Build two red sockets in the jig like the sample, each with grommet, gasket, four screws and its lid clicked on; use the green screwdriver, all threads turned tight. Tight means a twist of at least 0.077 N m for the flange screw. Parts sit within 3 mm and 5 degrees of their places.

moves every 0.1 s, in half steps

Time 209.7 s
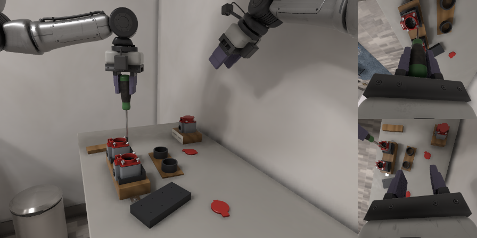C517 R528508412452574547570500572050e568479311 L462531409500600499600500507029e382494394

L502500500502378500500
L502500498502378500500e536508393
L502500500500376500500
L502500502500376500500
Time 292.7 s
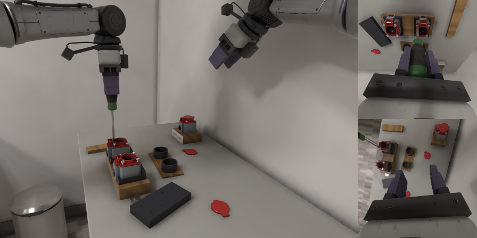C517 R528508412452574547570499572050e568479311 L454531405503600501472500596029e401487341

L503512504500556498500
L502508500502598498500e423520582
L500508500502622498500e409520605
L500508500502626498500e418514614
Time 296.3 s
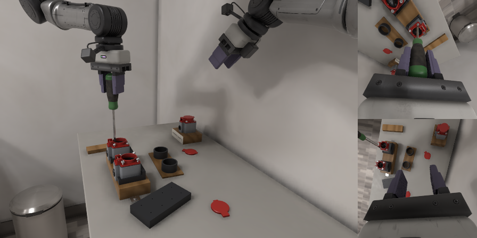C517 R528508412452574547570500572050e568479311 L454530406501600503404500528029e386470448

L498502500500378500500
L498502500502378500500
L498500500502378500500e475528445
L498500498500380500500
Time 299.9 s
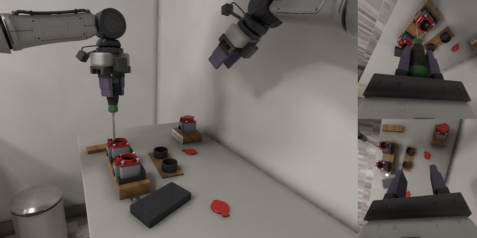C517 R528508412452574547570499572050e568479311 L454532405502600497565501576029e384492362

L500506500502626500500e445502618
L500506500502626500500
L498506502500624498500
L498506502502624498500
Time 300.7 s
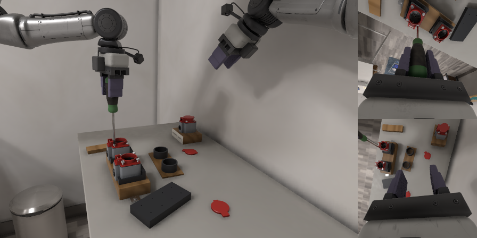C517 R528508412452574547570499572050e568479311 L453532405497600497560500420029e373488406

L500506502502626498500
L502506502502626498500
L502506502502624498500
L502506502502624498500
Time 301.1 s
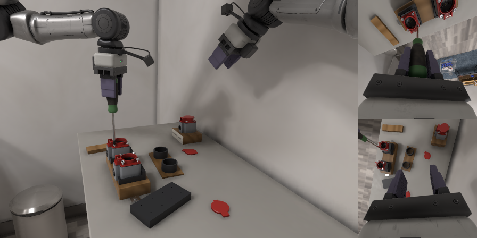C517 R528508412452574547570499572050e568479311 L453532405496600500474499403029e375483423

L502506502502626498500e524466577
L502506502500626498500
L502506502500626498500
L504506499502626498500
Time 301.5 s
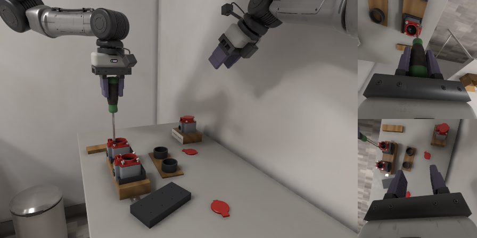C517 R528508413452574547570499572050e568479311 L453532405498600503409499460029e381476438

L504506499502626498500
L504506499500624498500
L502506500500626498500
L502506498500626498500
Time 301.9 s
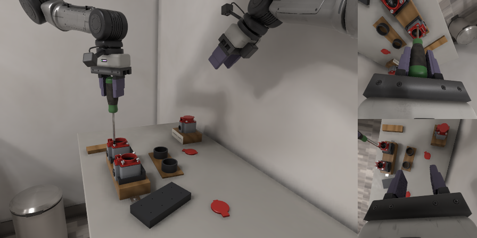C517 R528508412452574547570499572050e568479311 L454532405501600503407500536029e389468451

L502506498500626498500
L502504498500622498500
L502500498500582500500
L500492500500528500500
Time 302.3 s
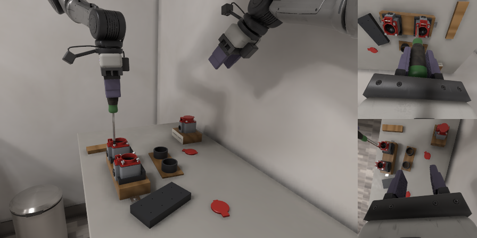C517 R528508412452574547570499572050e568479311 L454532405503600501467500594029e400459461

L500488500500462498500
L500488500500410498500
L498494500500384500500
L498498500502378500500
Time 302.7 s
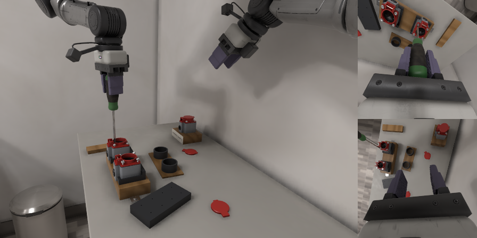C517 R528508412452574547570500572050e568479311 L454530405503600502427501569029e392464455

L498500500502376500500
L498502500500376500500
L500502500500376500500
L498500500500376500500
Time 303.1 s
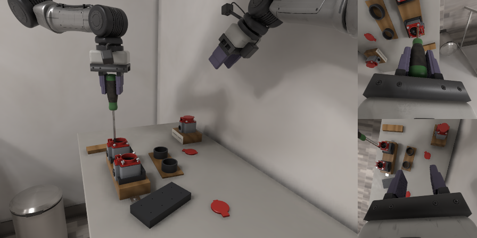C517 R528508412452574547570500572050e568479311 L454531405500600503401500486029e382473442

L498500498500376500500
L498500500500378500500e475532439
L500500500500378500500
L500500500500376500500
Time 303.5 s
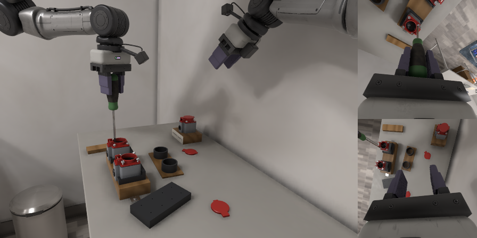C517 R528508412452574547570500572050e568479311 L453531405497600502440500420029e376481429

L499500496500376500500
L500502498500376500500
L502500498500376500500
L502500498502378500500
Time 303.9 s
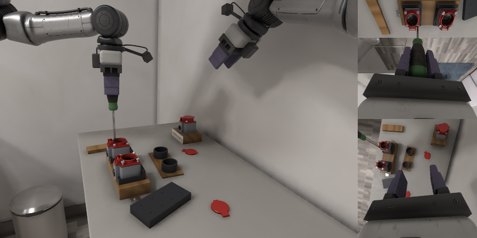C517 R528508412452574547570500572050e568479311 L453531405497600499525500403029e373486412

L502500498500378500500e497518415
L502500498500376500500
L502500500500376500500
L502500498500376500500
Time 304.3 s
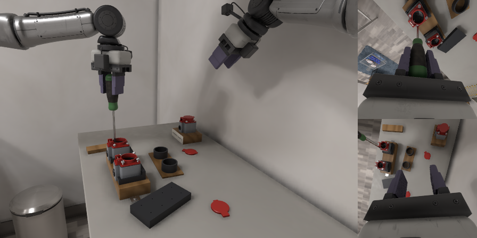C517 R528508412452574547570500572050e568479311 L453531405499600496595500470029e374490392

L502500500500378500500e521512400
L502500500500376502500
L502500502502376502500
L502500500502376500500e550496387
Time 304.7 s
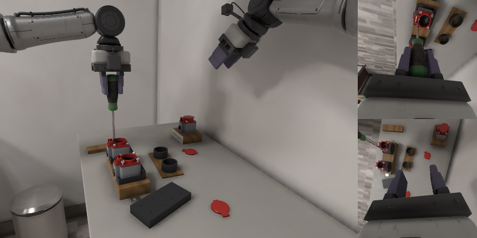C517 R528508412452574547570500572050e568479311 L454531405501600496589501546029e380492370

L502500500502378500500
L502498502500378500500e573486394
L504498501500378500500
L502498502502380500500e591474405
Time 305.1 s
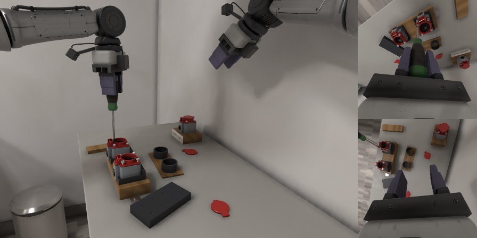C517 R528508412452574547570500572050e568479311 L454531405504600499508501600029e395489347

L502500502502416500500
L502500502500464500500
hold
hold
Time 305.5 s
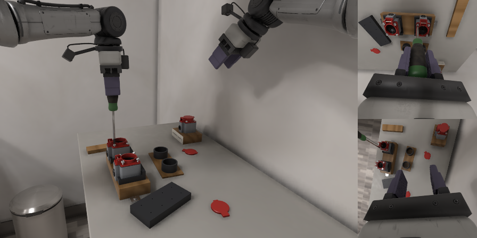C517 R528508412452574547570499572050e568479311 L454531405503600501471500596029e404487339

L500508498502506500500
L500514498502516500500
L500512498500556500500e448514544
L502504500500598500500e421524581
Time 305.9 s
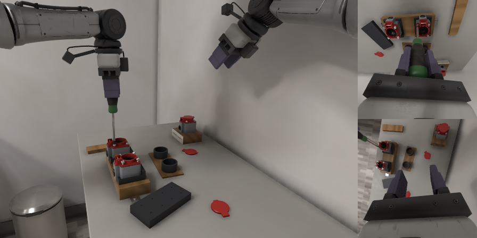C517 R528508412452574547570500572050e568479311 L454533405503600501488500599029e399488343

L500504500500622498500
L500504500500626498500e417518610
L500504500502626498500
L500504500502626498500
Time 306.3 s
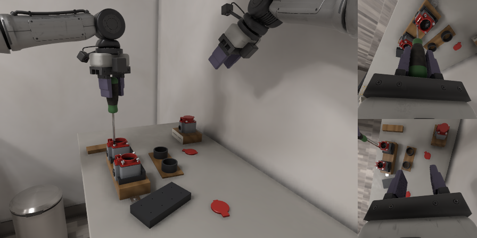C517 R528508412452574547570499572050e568479311 L454533405503600497569500573029e382492364

L500504500502626500500e451500617
L500504500502626500500
L500504500500626498500
L500504500500626498500
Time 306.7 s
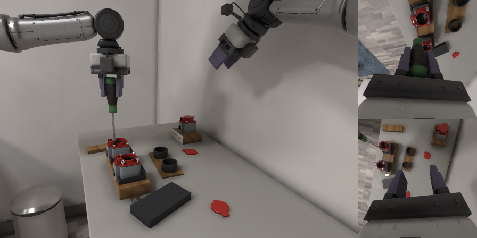C517 R528508412452574547570499572050e568479311 L453533405500600496600500492029e374491387

L500504500502624498500e488484605
L500504502500624498500
L500504502500626498500
L500504502500626500500
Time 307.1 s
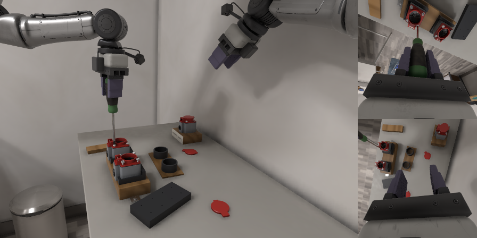C517 R528508412452574547570499572050e568479311 L453533405497600497556499417029e373488408

L500504500502626498500
L500504502500626498500
L500504502500626498500
L502504502500626500500e524468579
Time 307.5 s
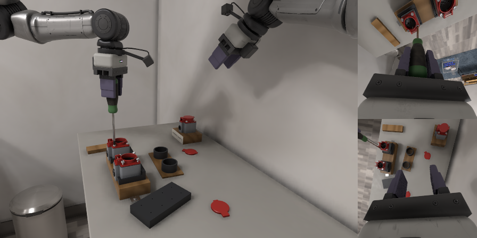C517 R528508412452574547570499572050e568479311 L453533405496600500481499402029e375482424

L502504500502626500500
L502504502500626500500
L502504502500626498500
L502504500500626498500
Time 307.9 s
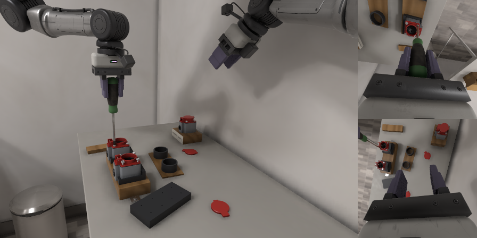C517 R528508412452574547570499572050e568479311 L453533405498600503407499464029e381475439

L502504500502626500500
L502504500502626500500
L502504500500626500500
L502504500500626500500
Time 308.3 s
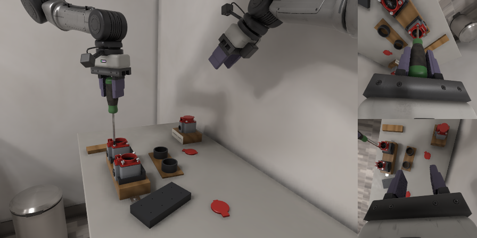C517 R528508412452574547570499572050e568479311 L454533405501600503414500550029e390467452

L502504498500626500500e568450561
L500504498502616498500
L500498500500572498500
L500492500500516500500e493500497
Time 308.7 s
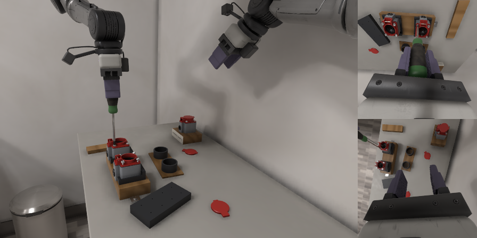C517 R528508412452574547570499572050e568479311 L454533405504600501469500595029e401458462

L502488500502454500500e451532467
L498490500502408500500e436546449
L498494500500384500500
L498498502500378500500
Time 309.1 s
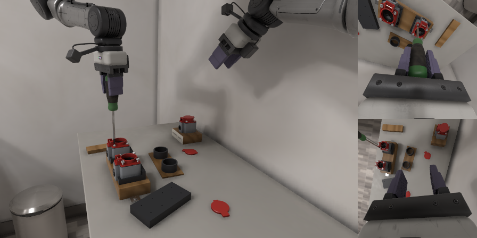C517 R528508412452574547570500572050e568479311 L454531405502600503426500567029e390466453

L498500500500378500500
L498500500502378500500
L498500500502378500500
L498500500500380500500e473534443
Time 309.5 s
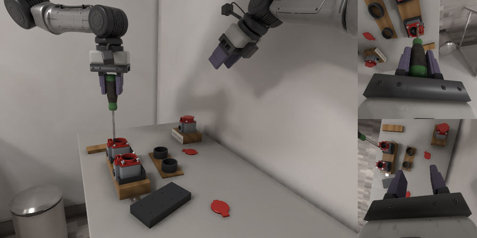C517 R528508412452574547570500572050e568479311 L453531405499600504401500485029e381475440

L498502500500380500500
L500500500500378500500e479528442
L500500498500378500500
L500500498500376500500
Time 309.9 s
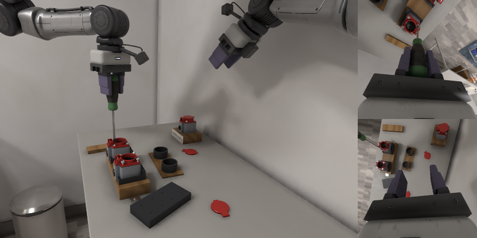C517 R528508412452574547570499572050e568479311 L453531405497600501449500414029e376481428

L500500498500376500500
L500500498502376500500
L502500498500378500500
L502500498500378500500
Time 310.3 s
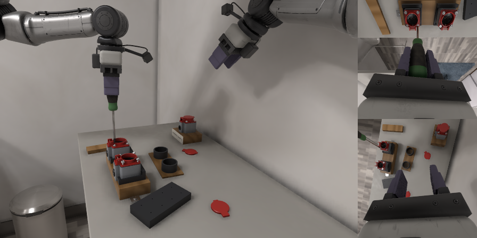C517 R528508412452574547570500572050e568479311 L453531405497600498536499407029e373487411

L502500498500376500500
L502500498502376500500e503518411
L502500498502378500500
L502500500500378500500
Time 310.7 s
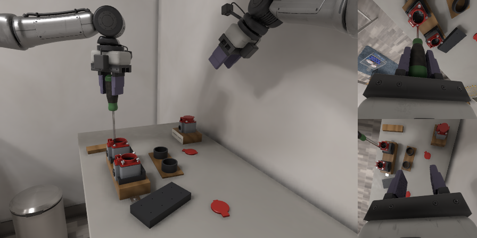C517 R528508412452574547570500572050e568479311 L453531405499600497591500459029e373490392

L502500500500376500500
L502500500500376500500
L502500500500376500500
L502500500500378500500
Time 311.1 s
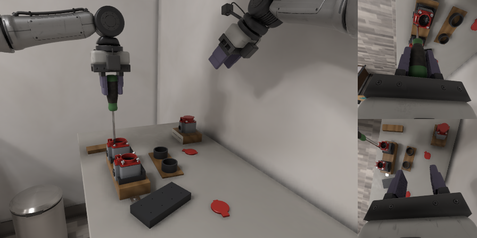C517 R528508412452574547570500572050e568479311 L454531405503600496583500556029e381492368

L504500501502378500500
L504498501502378500500
L502498502500376500500e594476397
L502500502500380500500
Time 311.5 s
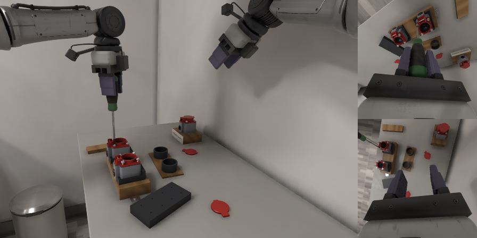C517 R528508412452574547570500572050e568479311 L454531405504600499509500600029e397488344

L502500502502416502500
L504498501502464502500
hold
hold
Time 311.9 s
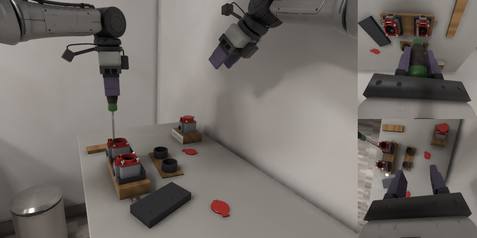C517 R528508412452574547570499572050e568479311 L454531405503600502471499596029e407485336

L502508500500506498500e489504510
L502516500500516498500e476508518
L500514502500556498500e448518544
L502504500500598498500e420526575
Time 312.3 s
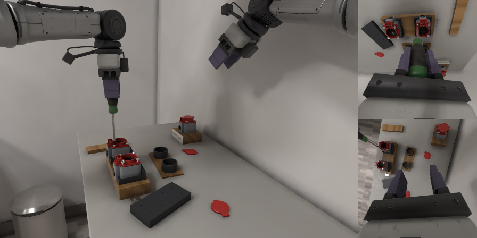C517 R528508412452574547570499572050e568479311 L454533405504600500488500599029e402487340

L502504500500620498500
L500504498500624498500e413522606
L500504498502626500500
L500504498502626498500
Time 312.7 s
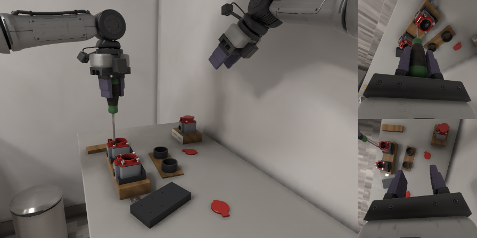C517 R528508412452574547570499572050e568479311 L454533405503600497568500573029e385492361

L500504500500626500500e445504618
L500504500500626500500
L498504500500626498500
L498504500502624498500
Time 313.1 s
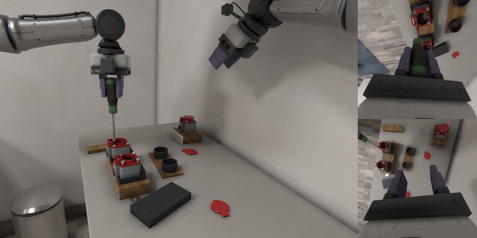C517 R528508412452574547570499572050e568479311 L453533405499600495600500492029e375491384

L498504500502626500500
L500504502502626500500e492482604
L500504502502626500500
L501504504500624500500
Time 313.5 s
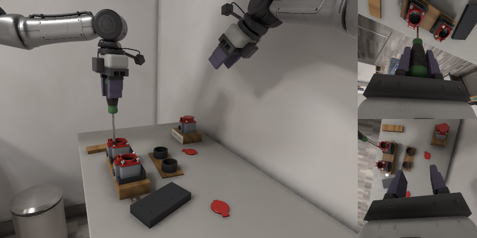C517 R528508412452574547570499572050e568479311 L453533405496600497556500417029e373488405

L501504504502626500500
L500504502502626498500
L500504502502626498500
L503504504502624498500
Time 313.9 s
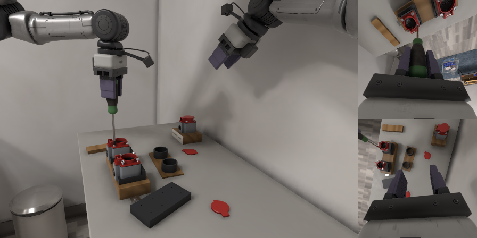C517 R528508412452574547570499572050e568479311 L453533405496600501471500404029e375483422

L503504504502626500500
L502504502502626498500e528466577
L504504501502626498500
L504504501502618498500
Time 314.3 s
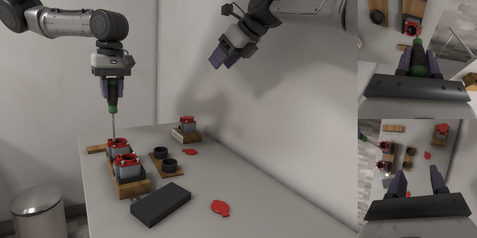C517 R528508412452574547570499572050e568479311 L453533405498600503412500452029e380476437

L502504500502578500500
hold
hold
hold
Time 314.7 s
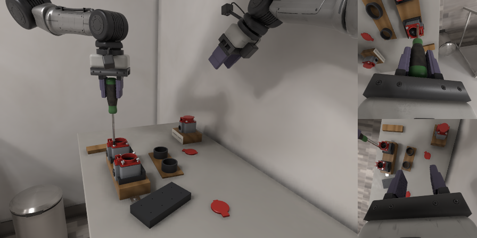C517 R528508412452574547570500572050e568479311 L453533405499600504400499495029e383474442

L502496502500496498500
L502490502500488498500
L500490500502476498500
L500492498502466500500
